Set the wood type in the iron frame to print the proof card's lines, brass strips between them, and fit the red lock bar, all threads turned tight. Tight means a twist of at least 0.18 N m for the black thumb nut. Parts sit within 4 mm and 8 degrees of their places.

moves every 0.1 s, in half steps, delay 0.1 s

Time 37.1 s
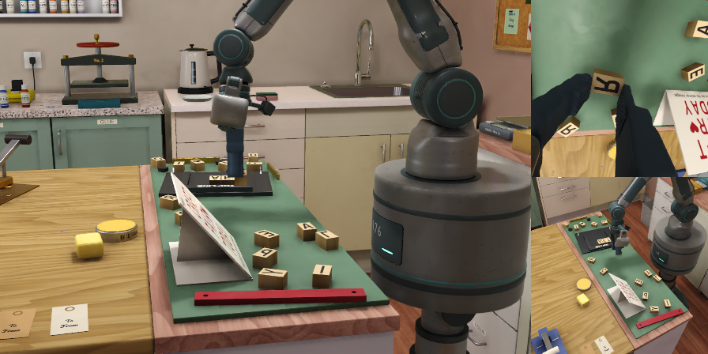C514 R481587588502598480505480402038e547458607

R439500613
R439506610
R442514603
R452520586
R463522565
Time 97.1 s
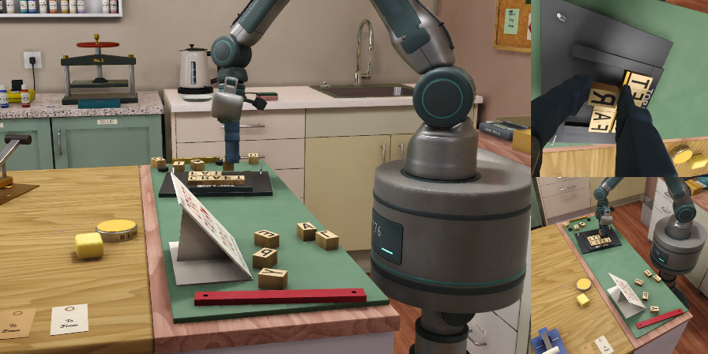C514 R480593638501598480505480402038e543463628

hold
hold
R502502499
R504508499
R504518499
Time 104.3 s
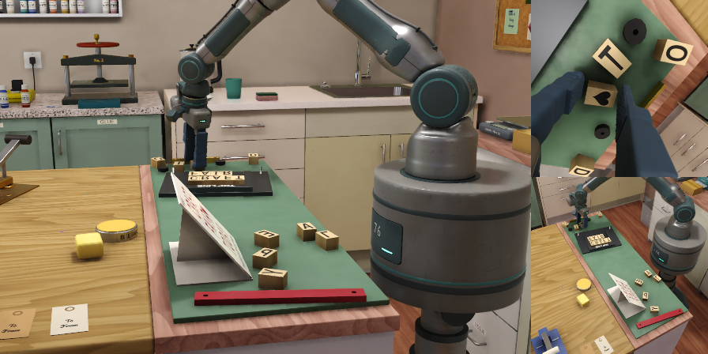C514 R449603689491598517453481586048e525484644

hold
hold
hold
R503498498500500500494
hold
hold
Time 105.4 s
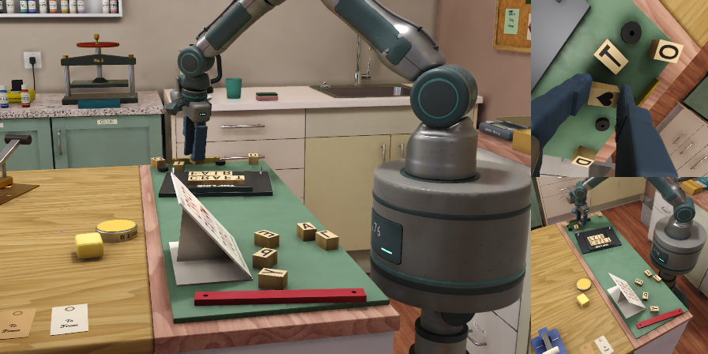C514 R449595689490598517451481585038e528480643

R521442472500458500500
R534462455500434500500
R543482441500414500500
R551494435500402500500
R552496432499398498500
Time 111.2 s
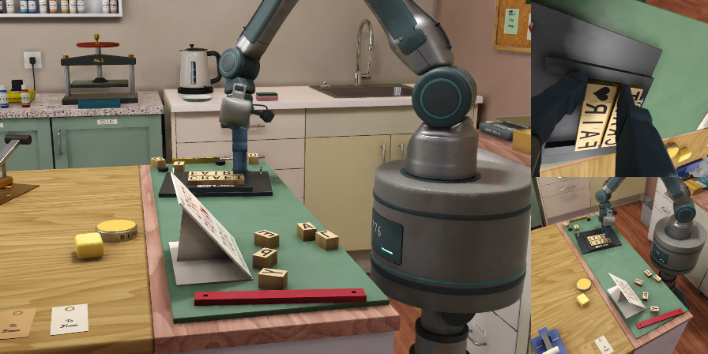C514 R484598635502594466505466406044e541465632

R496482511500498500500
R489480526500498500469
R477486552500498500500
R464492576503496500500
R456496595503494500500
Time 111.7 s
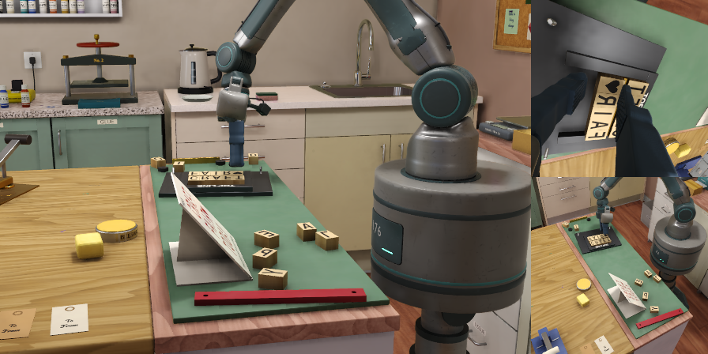C514 R480594643502594466506466406032e540468637

R450496604504494499500
R448498608506496501500
R447498609506496501500
R448498611504494502500
R448500611504494502500
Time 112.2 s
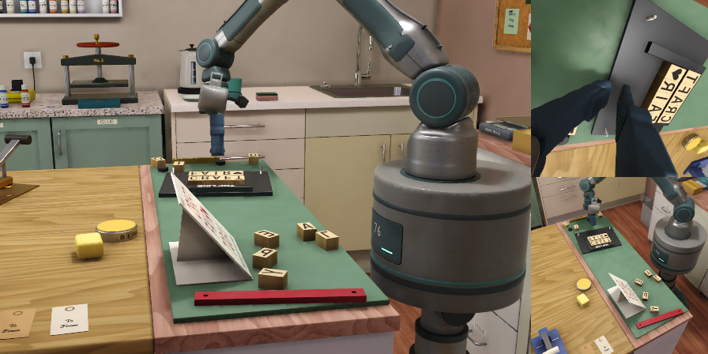C514 R466594672504595469511469406013e531482651

R450504607506494501500
R451512599507496502500
R461518581504496502500
R471522561
R483516535504498502500
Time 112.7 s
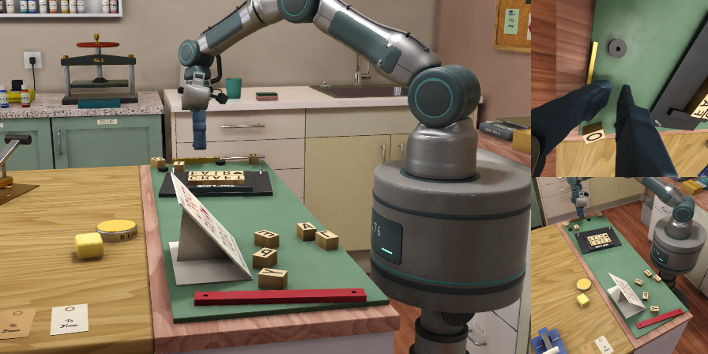C514 R453598698505596472515471405013e522504664

R494508512
R500500500
hold
hold
hold
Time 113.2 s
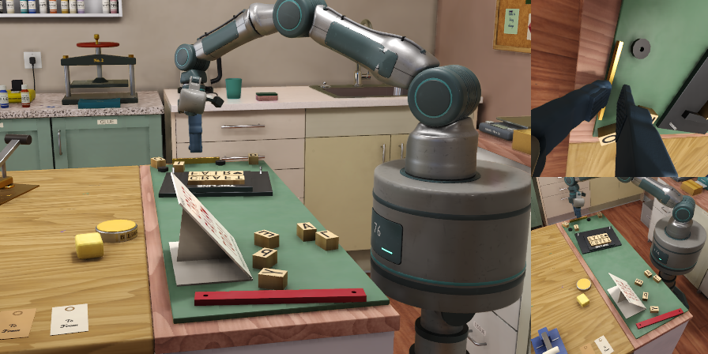C514 R451600701505596473516473405013e521506665

R503498500
R503502500
R503510500500498500500
R503516500
R503520500
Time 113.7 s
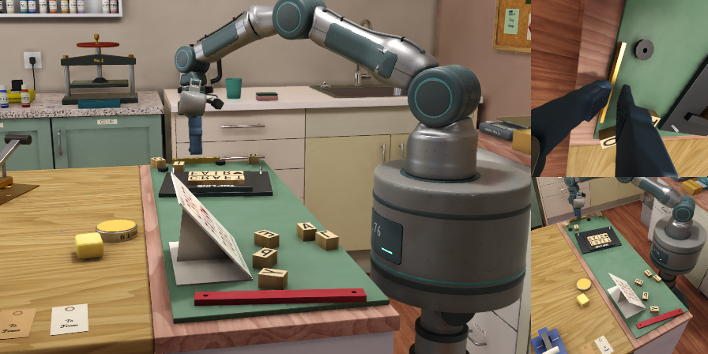C514 R451603701505596473517473405013e521508665

R502520499
R502520499
R503516500
R502510503
R504502505
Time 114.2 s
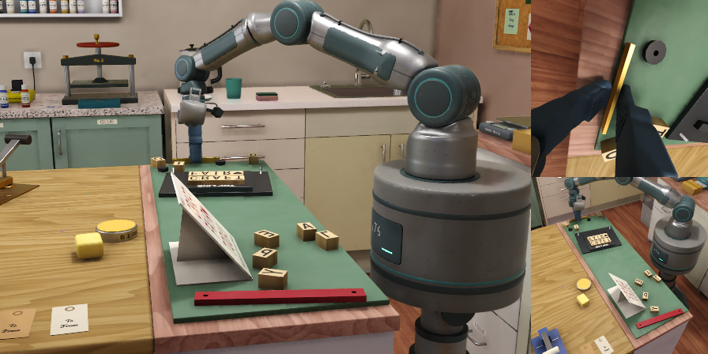C514 R451608702505596473517473405013e520511666

R502498503
hold
hold
R503498498500500500487
hold
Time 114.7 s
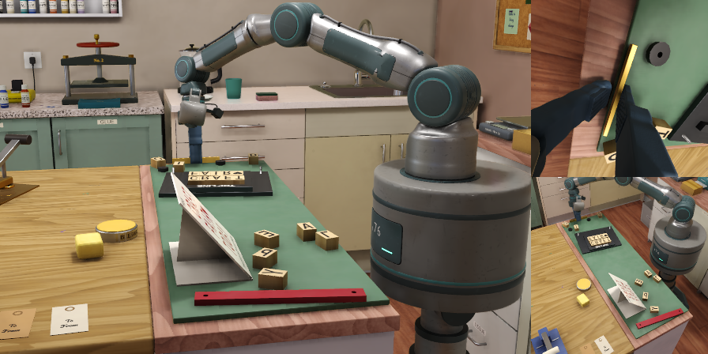C514 R451608703505596473517473405013e520512667

R503496498
hold
hold
hold
hold
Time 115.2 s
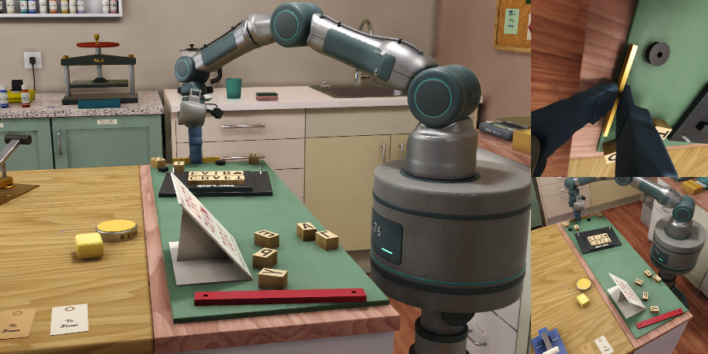C514 R451608703505596473517473405005e520512667

hold
R503488498
R503476498
R505454496
R506436491
R513432470500498500500
R521442444
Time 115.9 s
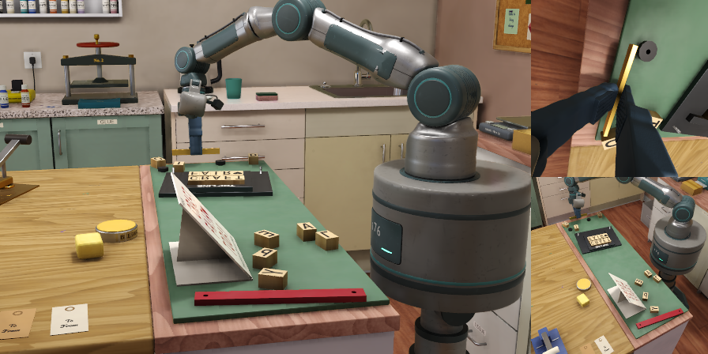C514 R452598701505596473517473405005e522504664

R531464417500496500500
R537482395500494500500
R543494383500492500500
R545496379499492498500
R545504379497494500500
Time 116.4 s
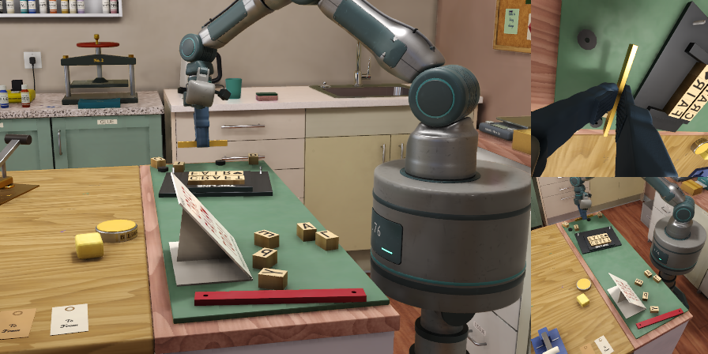C514 R460592676506596474522474406005e529482648

R541510385497494500500
R536518404499494498500
R526520428500496500500
R516516458
R508508481
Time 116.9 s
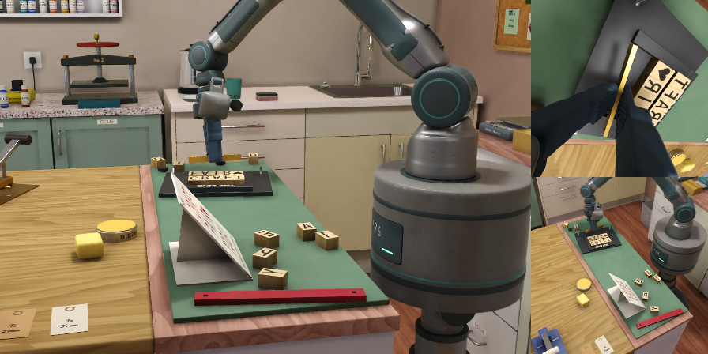C514 R469597651507596474526473407005e532474638

hold
hold
hold
R504500499
R506504498500498500500
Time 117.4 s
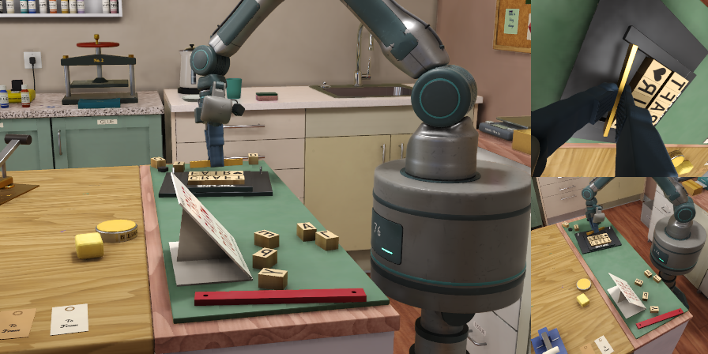C514 R470598650507596474526473407005e532474638

R504512499
R504518499500500500500
R503522500
R503520500500504500500
R502512499500512500500
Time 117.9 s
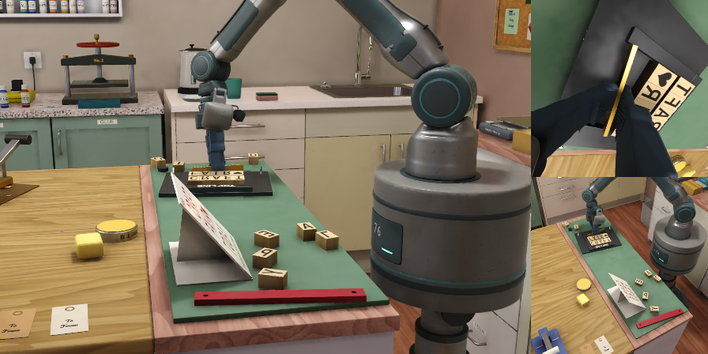C514 R470603650508596474526473407005e530476639

R502508496500520503500
R503500498501526502500
R503496498500528500500
R503498498499520498500
R503498498499510498500
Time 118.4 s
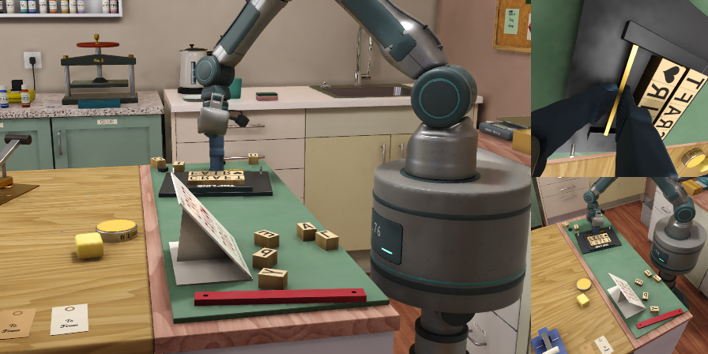C514 R469605650502596473508473404005e531476639

R505498496500504500500
hold
hold
R504498499499500498510
R504498499499500498507
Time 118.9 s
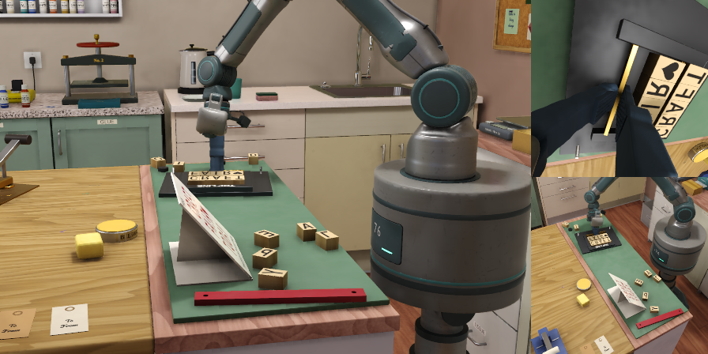C514 R469605650501596473505473404005e531475639

hold
hold
hold
R502494496
R502488496
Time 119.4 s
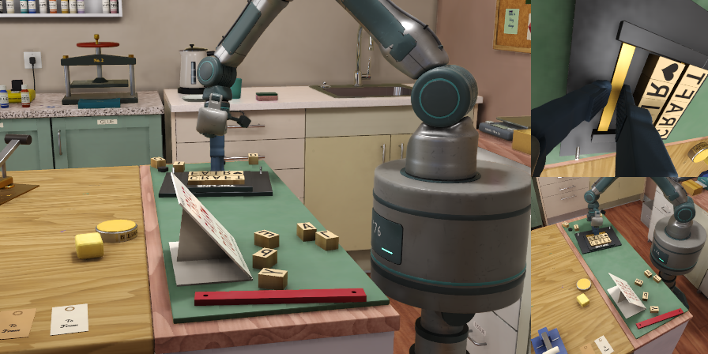C514 R470605650502596472505472404013e531476640

R502474496
R503462498
R503464498
R503474498
R502488499
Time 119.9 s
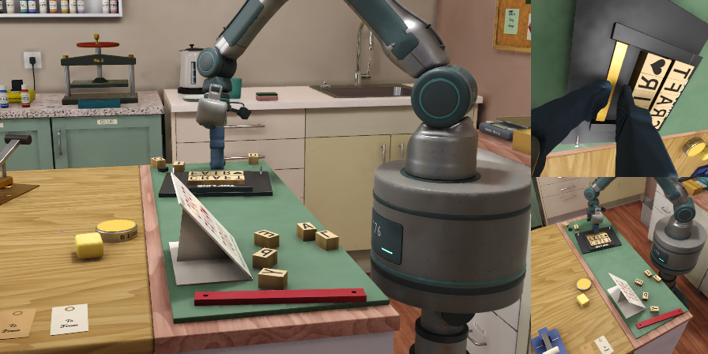C514 R470598650501596473505473404013e534472638

hold
hold
hold
R503492498
R500486500
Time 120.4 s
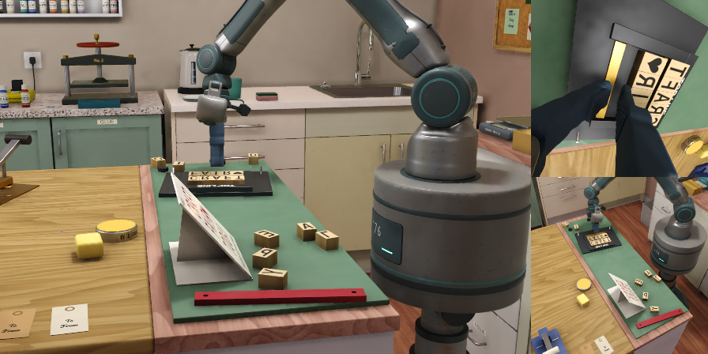C514 R470597650501596472505472404013e534472638

R493478508503500500500
R482476519503500500535
R460482537504502502500
R442492556506504501500
R424502569507504500500
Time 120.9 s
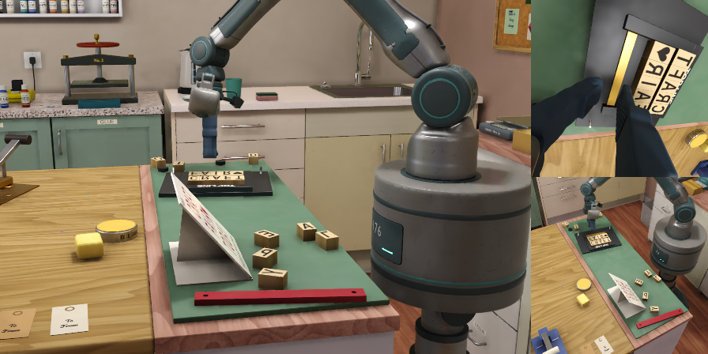C514 R461593657501597475504475403048e531475640

R420508574507504500500
R430512564508504501500
R449514548
R472510526504500502500
R490506513
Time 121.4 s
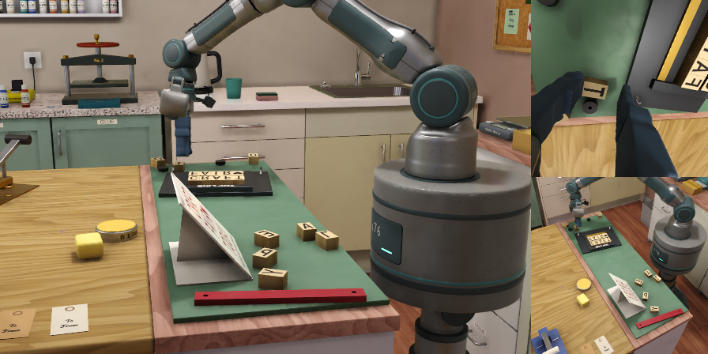C514 R445597672501598480501480402048e521490647

hold
R500498500
R502498499501502502500
hold
hold
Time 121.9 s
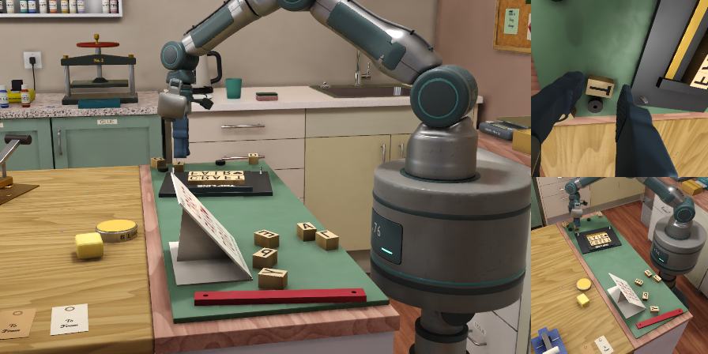C514 R444598673500598481501481402048e521491647

R502498499
R502502499
R502510499
R503516500
R503520500
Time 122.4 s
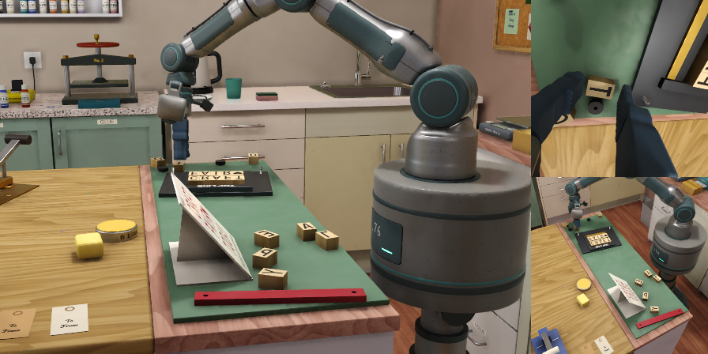C514 R444600673500598481501481402048e520492648

R502518499
R502512499
R502506499
hold
hold
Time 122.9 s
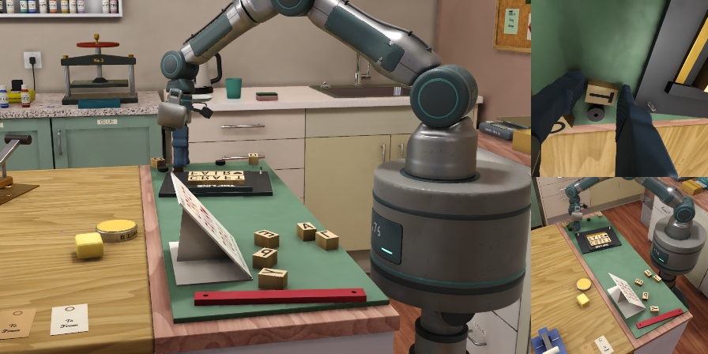C514 R444604673500598481501481402048e519494648

R503496498500500500486
hold
hold
hold
hold
R503496500500500500494
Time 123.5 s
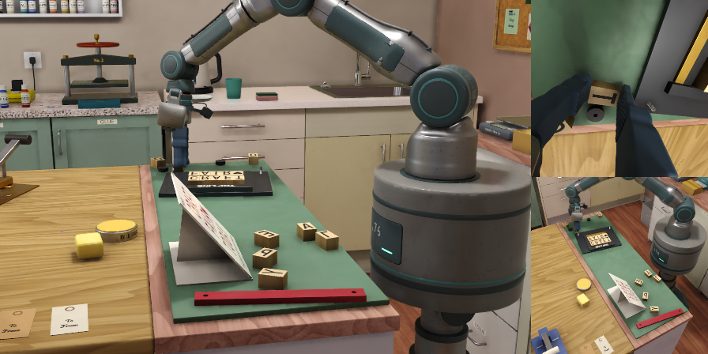C514 R444604673500598481501481402038e519494648

hold
hold
R503498498
R503496498
R503486498
R503474498
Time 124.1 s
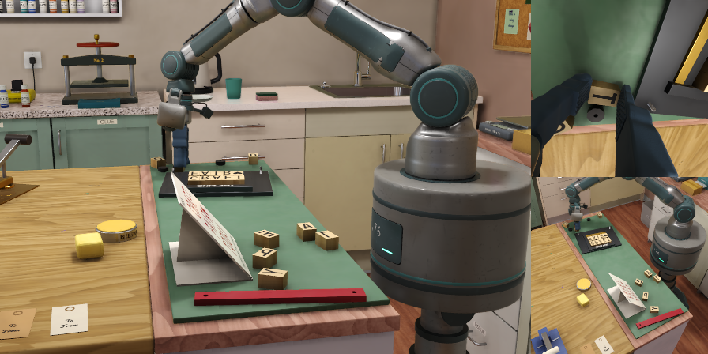C514 R444603673500598481501481402038e519494648

R506452495
R516436491
R538438474500498500500
R561452457500496500500
R583476441500496500500
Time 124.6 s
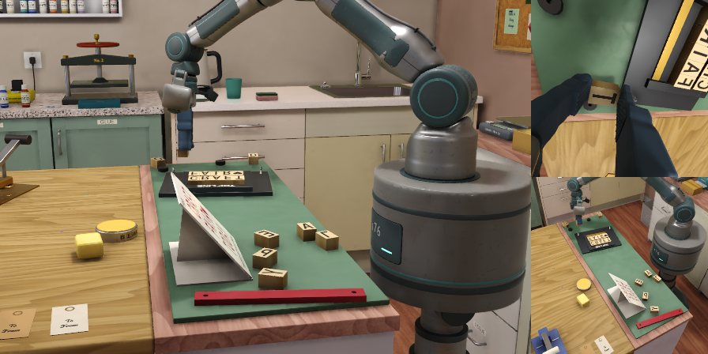C514 R451590668500598481502481402038e527481643

R599496432500496500500
R592512436499496498500
R575516450499496498500
R545514469
R521508484
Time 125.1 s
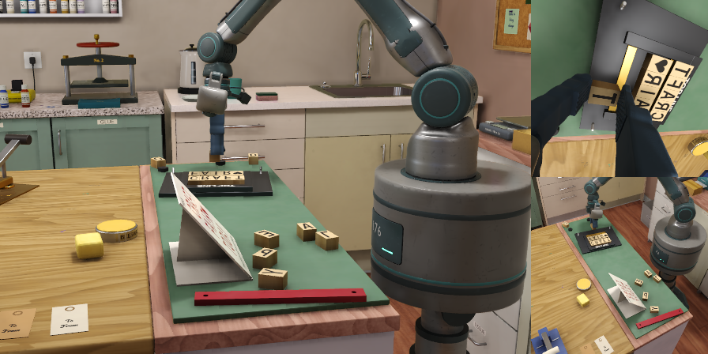C514 R471592654500598481505481402038e538468636

R508502494
hold
hold
R504502499
R504508499
R502516499
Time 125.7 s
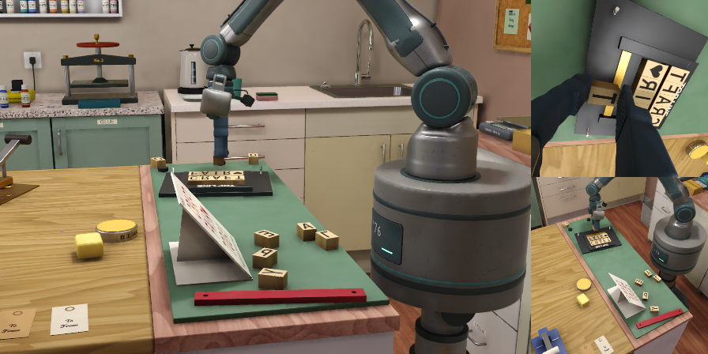C514 R472594654501598481505481402038e538469636

R502522499
R502524499
R503520498
R504512489
R503504480
